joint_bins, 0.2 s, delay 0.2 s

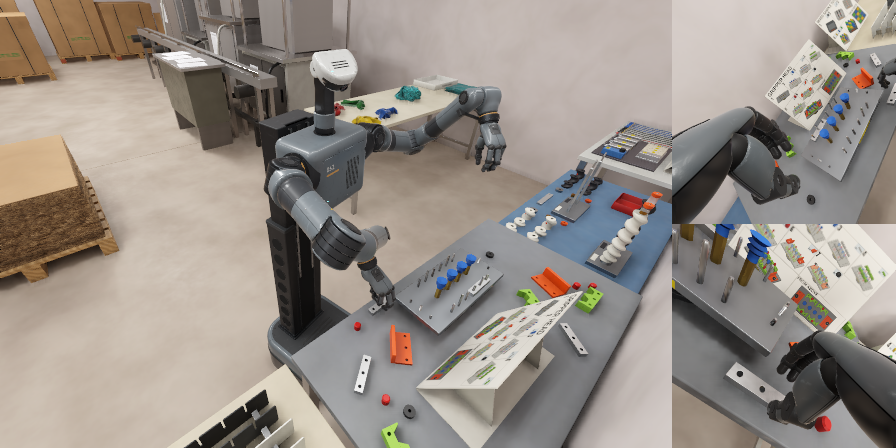R joints 84 42 -111 127 -147 80 -49, 365 -79 50, 0 0 -100, 98 -20 0, 37, tips 17 20 123, 26 74 125, 6 73 125, -13 40 66. L joints 9 67 32 121 96 -100 -8, 451 378 409, 1 0 -100, -77 64 0, 32, tips 17 -22 123, 26 -71 124, 6 -71 125, -13 -40 66. Torso joints 729. Base. Camera 662 -725 898, -48 63 -61, 78 62 2

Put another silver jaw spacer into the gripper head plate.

123 123 125 122 122 127 130 99 128 128 128 128 128 128 128 128 128 128 128 128 128 128 128 128 128 128 128 86 128 128 128 128 128 128 128 128 128 128 128 128 128 128 128 128
